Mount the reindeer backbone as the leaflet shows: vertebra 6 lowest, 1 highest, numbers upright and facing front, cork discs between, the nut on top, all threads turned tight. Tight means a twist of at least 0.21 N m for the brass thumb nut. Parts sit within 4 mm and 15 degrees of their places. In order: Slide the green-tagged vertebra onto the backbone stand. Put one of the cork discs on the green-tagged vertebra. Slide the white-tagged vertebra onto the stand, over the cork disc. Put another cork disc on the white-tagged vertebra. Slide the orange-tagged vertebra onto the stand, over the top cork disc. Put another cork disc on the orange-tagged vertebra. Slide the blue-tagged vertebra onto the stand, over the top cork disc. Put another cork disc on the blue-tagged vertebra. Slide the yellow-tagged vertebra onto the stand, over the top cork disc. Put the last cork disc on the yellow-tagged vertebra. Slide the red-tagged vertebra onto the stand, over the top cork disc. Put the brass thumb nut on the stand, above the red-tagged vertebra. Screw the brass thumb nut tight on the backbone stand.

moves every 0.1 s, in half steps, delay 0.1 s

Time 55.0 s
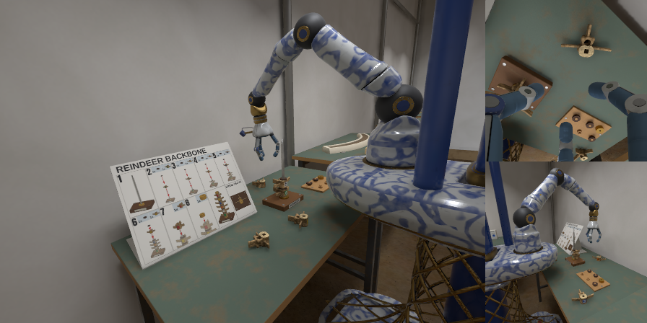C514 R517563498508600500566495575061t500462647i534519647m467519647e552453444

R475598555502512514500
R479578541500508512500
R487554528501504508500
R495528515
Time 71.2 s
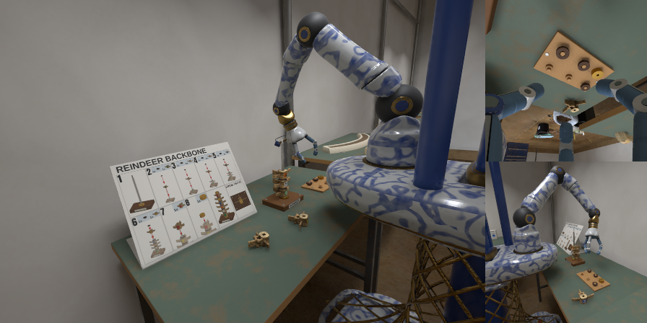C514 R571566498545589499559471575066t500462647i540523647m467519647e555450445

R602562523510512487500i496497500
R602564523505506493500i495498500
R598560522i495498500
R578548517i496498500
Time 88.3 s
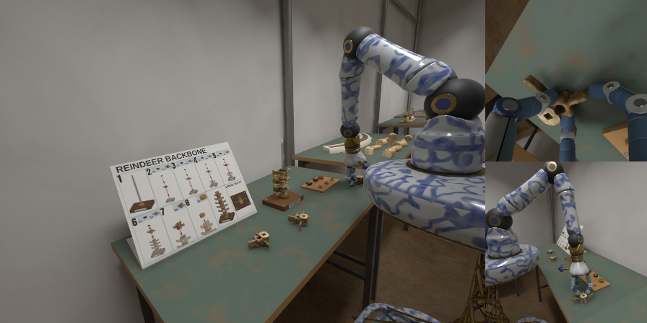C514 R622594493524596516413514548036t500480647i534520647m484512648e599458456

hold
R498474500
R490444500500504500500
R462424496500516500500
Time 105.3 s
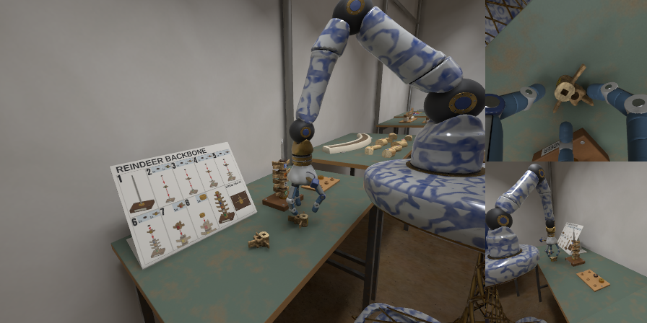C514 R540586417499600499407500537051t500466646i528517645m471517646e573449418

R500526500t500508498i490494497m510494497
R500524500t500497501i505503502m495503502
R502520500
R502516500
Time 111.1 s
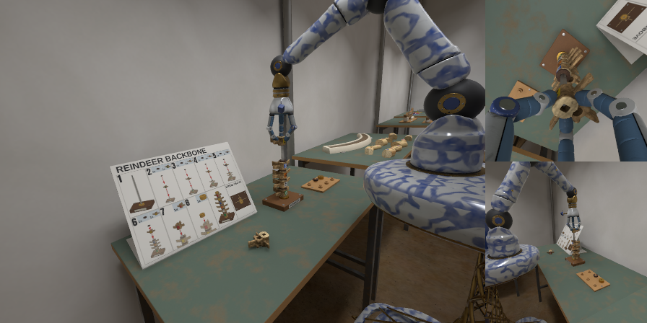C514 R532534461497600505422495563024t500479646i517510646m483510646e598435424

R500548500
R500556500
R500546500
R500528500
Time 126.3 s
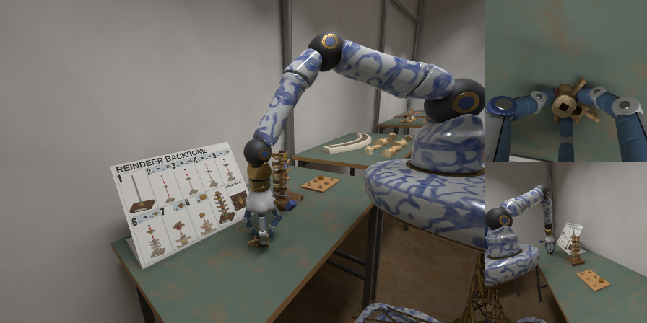C514 R506593393499600499411499455031t500477647i520511647m479512647e557470415

Rt500499500i495497500m504497500
Rt500499499i499499499m505497500
Rm505497500
Rt500508497i492496496m506497497
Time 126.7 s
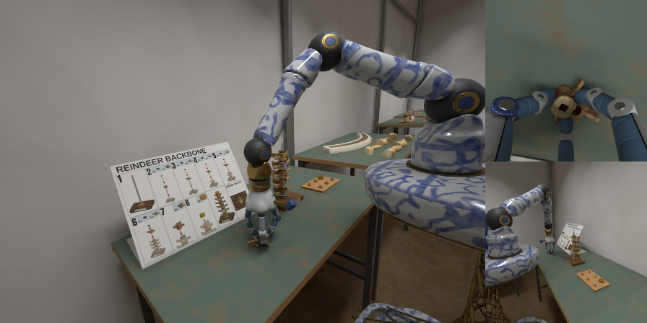C514 R505593393499600499411499454028t500476647i518510648m482510647e557470415

Rt500513496i485492493m510494494
Rt500513496i484492493m512493493
Rt500510497i486492494m511492494
hold
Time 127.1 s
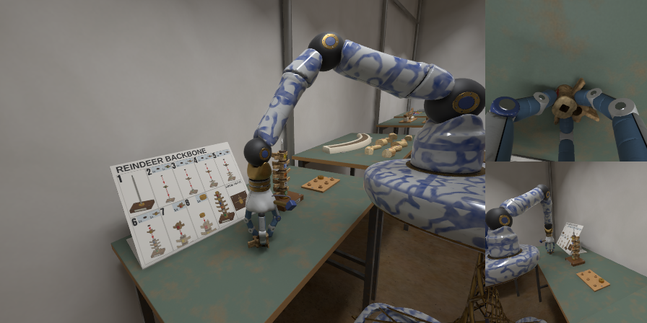C514 R506593393499600499411499454025t500479646i517510647m483511647e557470415

Rt500511495i485490492m513491492
Rt500512495i484489491m515490492
Rt500511495i485490492m513491492
Rt500510496i486491493m512491493
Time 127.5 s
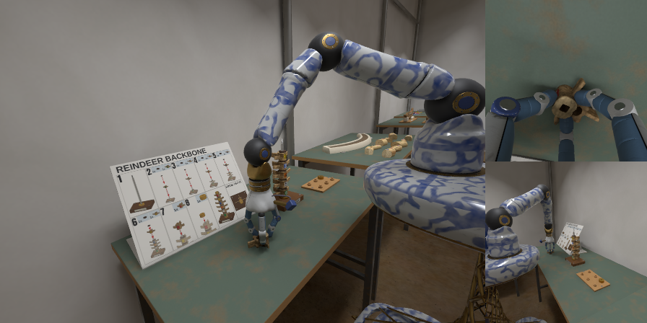C514 R506593393499600499411499454024t500479646i517510647m483511647e557470415

R500488502t500512495i484489491m515490492
R502464502t500511496i486490492m513491493
R506436513500506500500t500509496i488491493m511492493
R513412531500516500500
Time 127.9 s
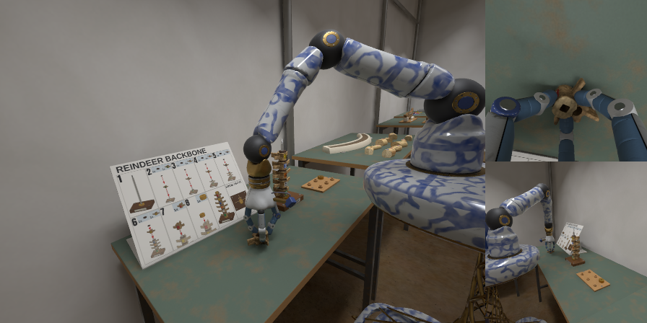C514 R506587394499600499411499455024t500479646i516510647m483511647e560464416

R519400546500524502500t500511496i486490492m513491493
R521402554500530500500t500512495i484489491m515490492
R523404558498534500500t500513495i483488490m516489491
R523406558498538500500
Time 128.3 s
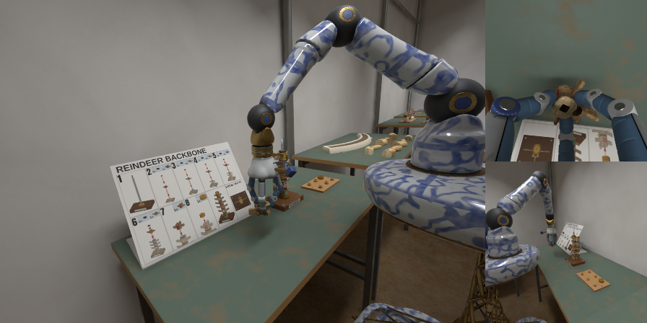C514 R510566404498600499404497473024t500479646i516510647m483511646e574450420

R524406561500540500500
R524408561500542500500
R526412563500544500500
R526414565500544500500e557466499
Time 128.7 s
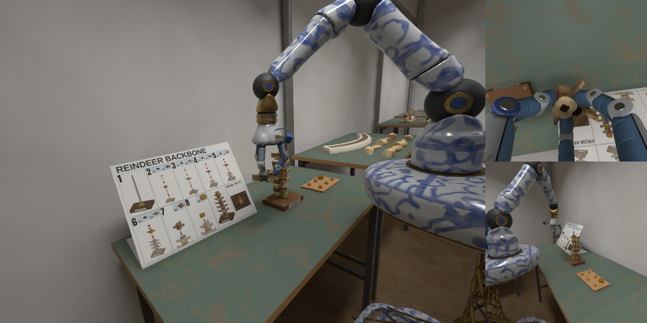C514 R515546417496600500400496504024t500480646i516510647m483511646e588439419

R525418567500542502500
R529422572500542502500
R532428578500540500500
R532438586500538500500
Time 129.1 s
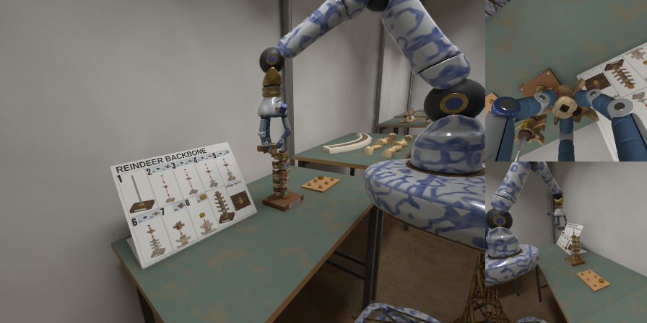C514 R521528433495600501407495535024t500480646i516510647m483511646e599433419

R535452593502534500500
R539466598502530500500
R534478587502524500500
R526490565500516500500
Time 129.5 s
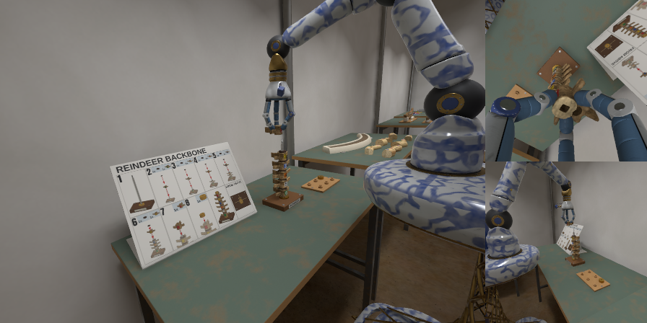C514 R529519453495600502418494557024t500480646i516510647m483510646e603432421

R516496539500508500500
R505498517
R502500502502500498500i484487490
Rt500511496i486488492m514490492
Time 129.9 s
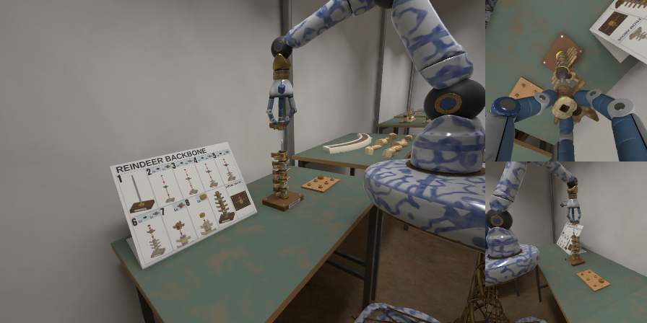C514 R532518461495600502422494562024t500480646i516510647m483511646e604432422

R500500500t500509497i489490494m511492494
R500506500500500502500
R500520498
R500528498500498502500
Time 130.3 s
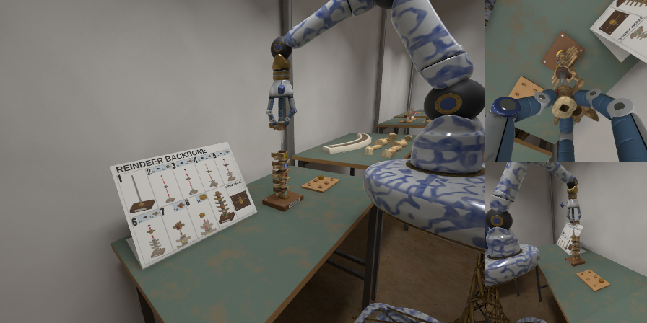C514 R532519461494600503422494562024t500479647i516510647m483510646e604433423

R500530498500498502500
R500528500500500502500
R500524500
R502522500
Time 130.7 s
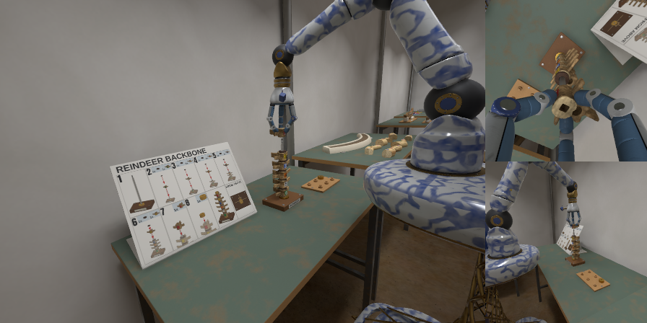C514 R532526461493600502421493561024t500479647i516510647m483510646e603433424

R500522500
R500524500
R500524500
R502524500
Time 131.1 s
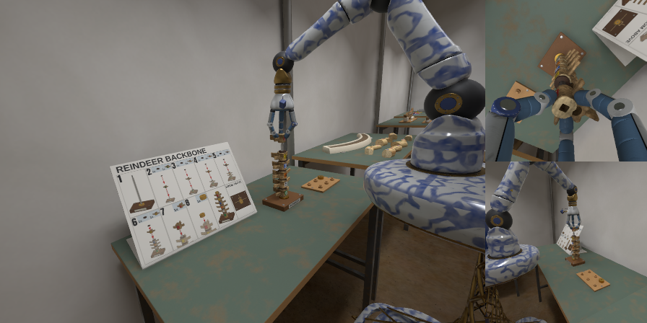C514 R532531461493600502421493561024t500479647i516510647m483510646e601434425

R500524500
R500524500
R500522500
R500516500
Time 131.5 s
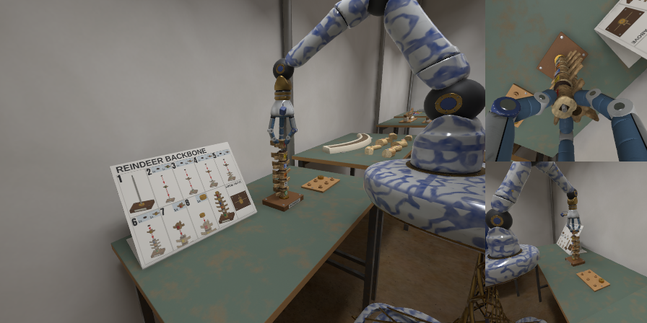C514 R532536461493600502421493561024t500479647i516510647m483510646e600436427

hold
hold
hold
R500500500t500507497i492492495m508493495
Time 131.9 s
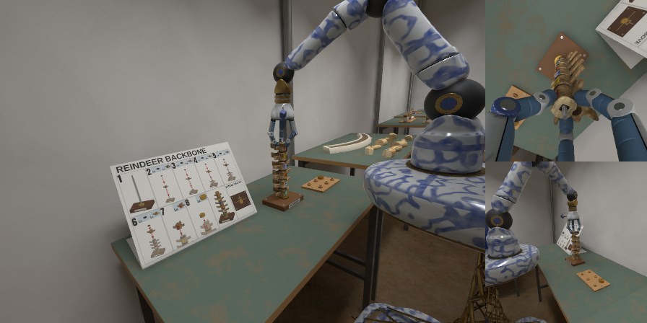C514 R532538461493600502421493561024t500479647i516510647m483510646e599436427

Rt500503499i497497499m503498499
Rt500499500i501500500m499500500
R500494500t500499500i501501500m499501500
R500470500t500498500i502501500m498501500
R504442503t500497500i502501500m498501500
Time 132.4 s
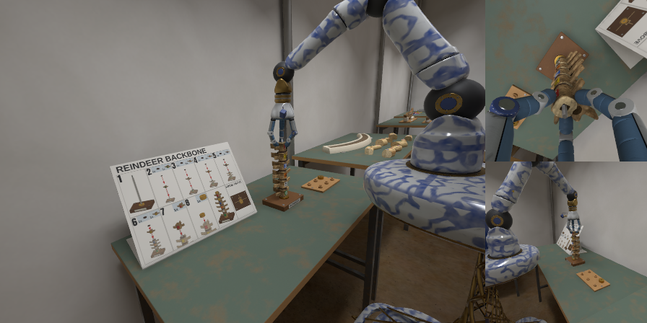C514 R531535461493600502421493561028t500477647i518511647m481511647e600435426

R521426518t500494500i506503500m495503500
R542424541t500493500i508505500m494504500
R568448566i507504499
R586480583
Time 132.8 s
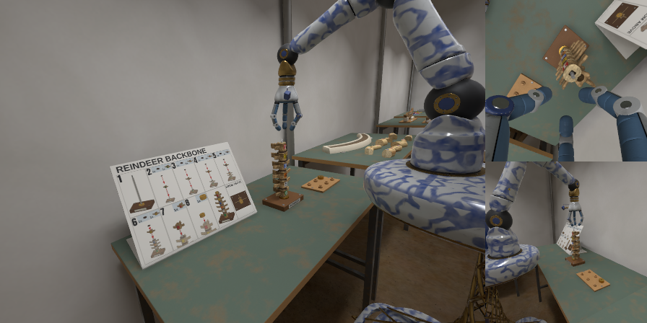C514 R540521469493600503421493561042t500470647i525515647m476515647e608432423

R593504590m498501500
R591518588500498498500m499500500
R586540583500496498500
R580562578498496498500
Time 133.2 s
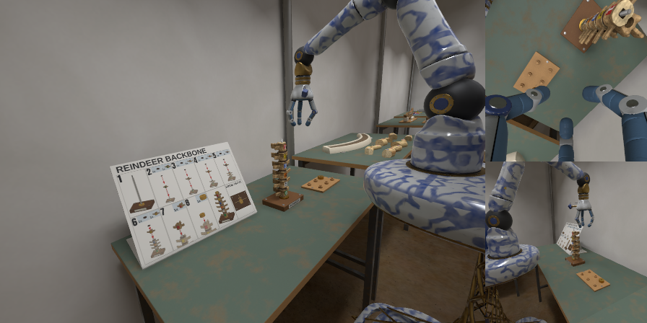C514 R560525489493600502420493560045t500470647i526516647m474515647e613433429

R570582568499494496500e512528561
R559596558501494496500
R549608549501492496500
R542614541501492496500
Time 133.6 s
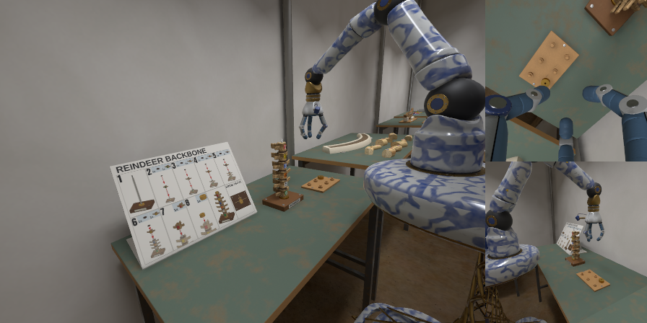C514 R574545502496600500417496556045t500469647i526516646m474515647e615441444

R540618539501492496500
R538618539501494496500
R539616537501494496500
R535608534502494498500
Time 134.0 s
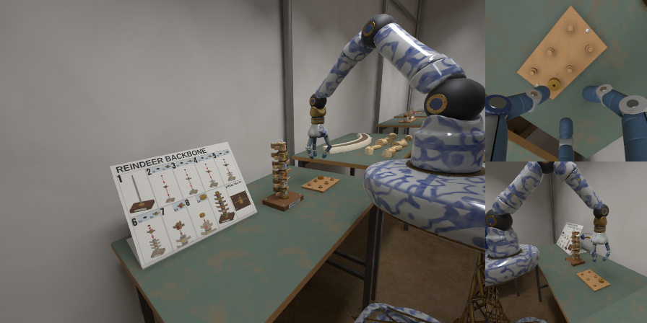C514 R583571511499600499414499552045t500469647i526516646m474515647e614454459

R528588527502496498500
R519560519
R509530510
R502510502
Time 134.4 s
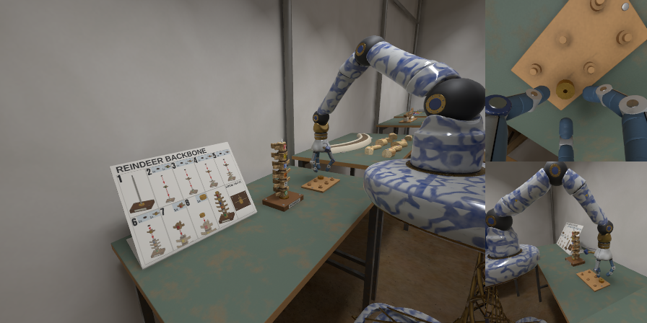C514 R587585515499600500413500550045t500469647i527516647m474515647e614464466

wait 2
R500498500
hold
R500498500
hold
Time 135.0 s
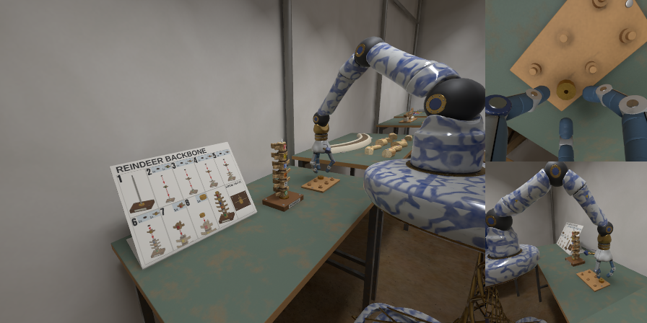C514 R587585516499600500414499550045t500469647i527516647m474515647e614464466

hold
R500514500500498500500
R500530500
R500532500
R500526500
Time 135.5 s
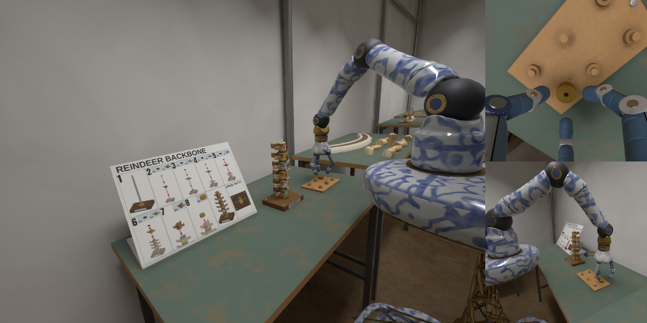C514 R587589515499600500413499549045t500469647i527516647m474515647e613467467

R500520500
R500518500
R500510500
hold
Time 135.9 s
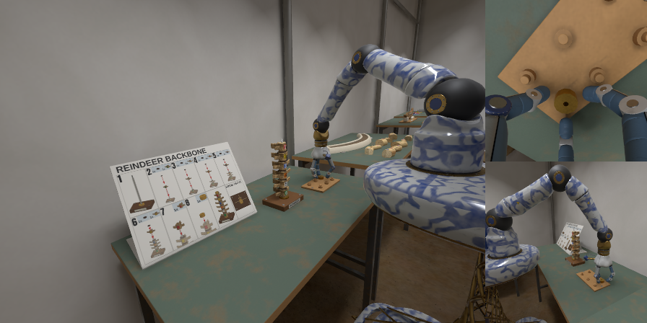C514 R587594516499600500413499549045t500469647i527516646m474515647e613469469

hold
Rt500504500i498498500m503498500
Rt500506500i496497500m505497500
Rt500506500
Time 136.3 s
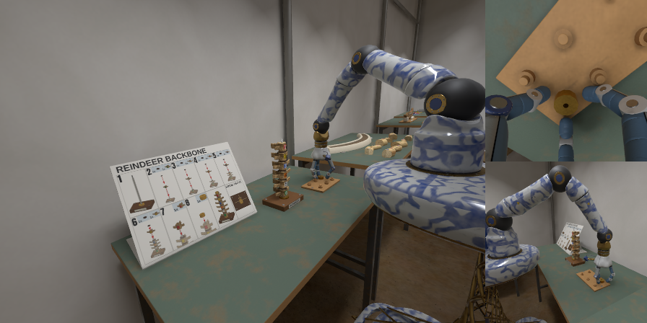C514 R587594516499600500413499549040t500473647i525514647m476514647e613469469

Rt500506500i496498500m505497500
Rt500506500i496498500m505497500
Rt500506500i496498500m505497500
Rt500506500i496498500m505497500
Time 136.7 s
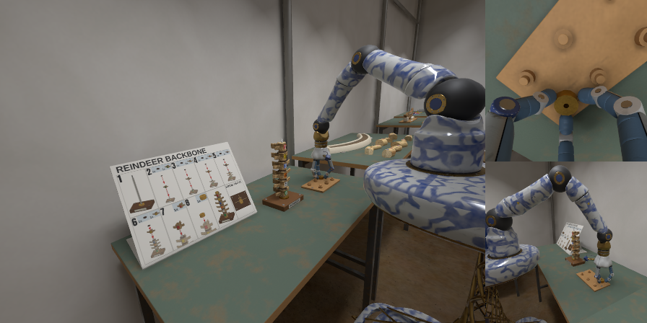C514 R587594515499600500413499549028t500480647i521512647m481511647e613469469

Rt500501499i496498500m501500499
Rt500504498i497498499m504498498
Rt500507496i492495496m509494495
Rt500511495i488493494m514491493
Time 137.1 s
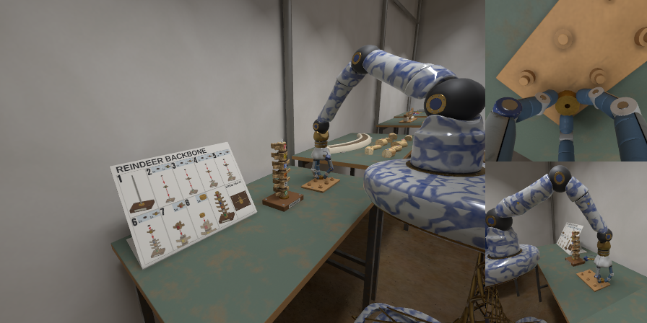C514 R587594515499600500413499549025t500481647i519511647m482511647e613469469

Rt500509496i491495495m511493495
hold
Rt500508497
Ri491495496
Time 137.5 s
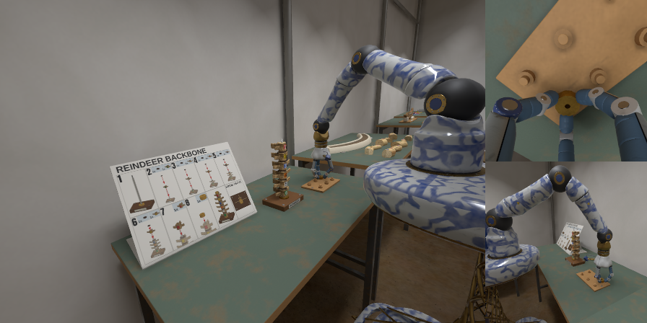C514 R587594516499600500413499549024t500481646i519511646m483510646e613469469

hold
hold
R498472498
R495442495500494500500
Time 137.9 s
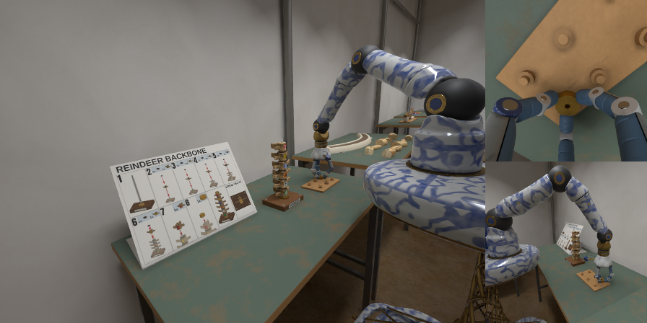C514 R587592515499600500413499549024t500481647i519511646m483510646e613468468

R481420481500478500500
R465410466500460500500
R456408458500446500500t500510496i489494495m512492494
R455410456500440500500t500511495i487493494m513491493
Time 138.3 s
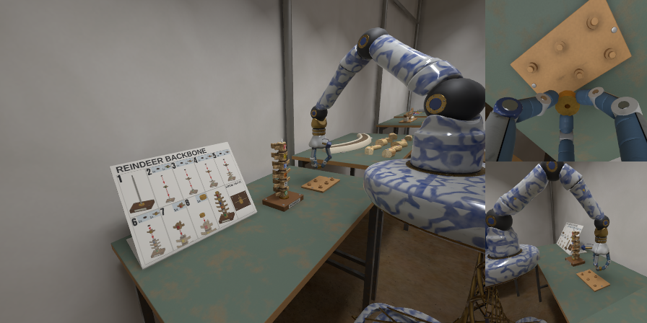C514 R581573509499600501403499524024t500481647i519511646m483510646e614455459

R456416458498434500500t500512495m514490493
R456418458498430500500
R458420461500428500500i487493494
R458420461500428500500t500511495
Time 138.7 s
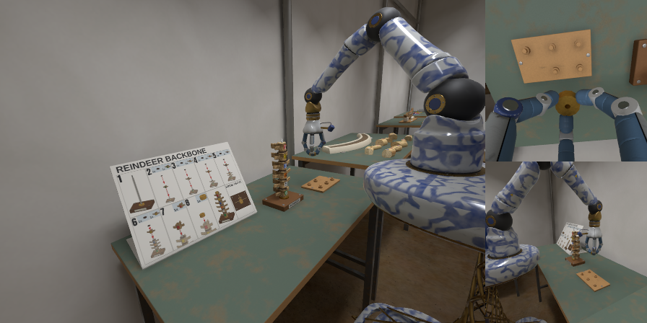C514 R571555500499600501404500472024t500482646i519511646m483510647e616445450

R458422461500428500500
R458426461498426500500
R457428456498426500500
R453432454500426500500
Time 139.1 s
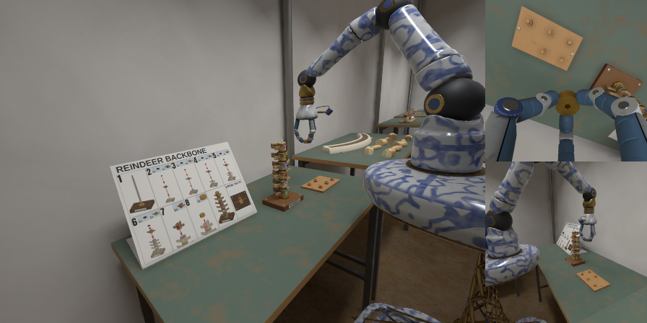C514 R562538490499600501434500425024t500482646i519511646m483510647e618439443

R448438449500426500500
R442444446500428500500
R437452441498432500500e491498492
R434460434498436500500e486502498
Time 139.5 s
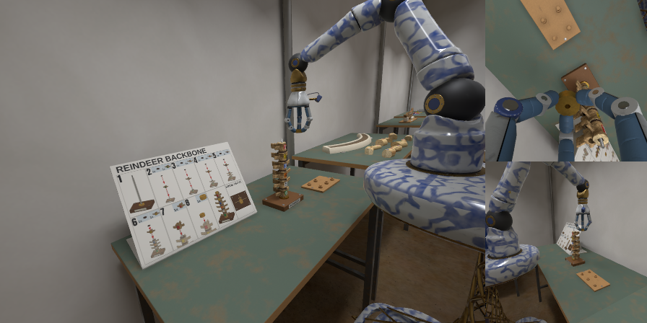C514 R549525478499600501482501402024t500482646i519511646m483510647e617437438

R429470429500440500500
R429478429500446502500
R441486442498462502500
R460492461498478500500
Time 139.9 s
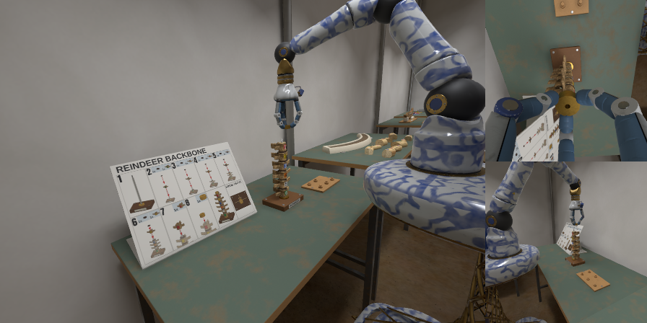C514 R535520463498600501521501402024t500482646i519511646m483510647e611438438

R479498478500488500500
R493500493500496502500
hold
hold
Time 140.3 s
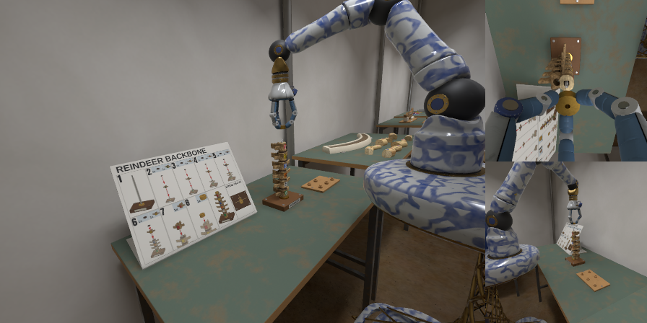C514 R532520461498600500527501404024t500482646i519511646m483510647e609438438

hold
R500512500
R500526502500502502500
R498532502
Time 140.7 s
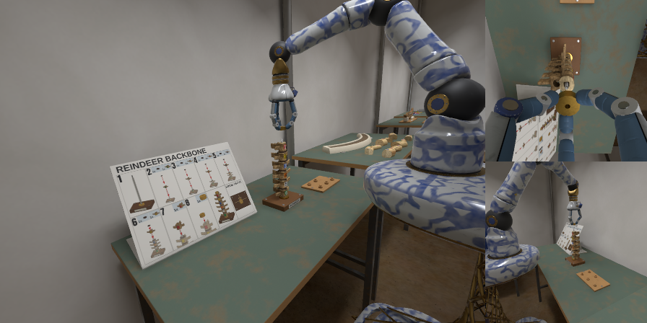C514 R532523461497600500526501403024t500482646i519511646m483510647e609439439

R500530500
R500524500
R500518500
hold
